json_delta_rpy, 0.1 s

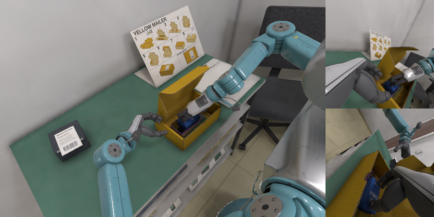R 498 -8 860, 42 -7 -91, 29 96 5, 46, tips 15 16 124, 21 77 125, 4 77 125. L 507 144 930, -40 -79 -47, -89 45 0, 46, tips 15 -16 124, 21 -79 125, 4 -77 125. Base. Camera 179 416 1471, 52 -45 -73, -70 -71 -6

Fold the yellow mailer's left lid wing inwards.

{"right": {"thumb": {"thumb_x": 0.9, "thumb_y": 0.0, "thumb_z": 0.3}}, "left": {"position": {"x": -1.8, "y": -10.6, "z": 0.8}, "grip": 0.47, "index": {"index_x": 0.4, "index_y": 0.9, "index_z": 0.0}}}
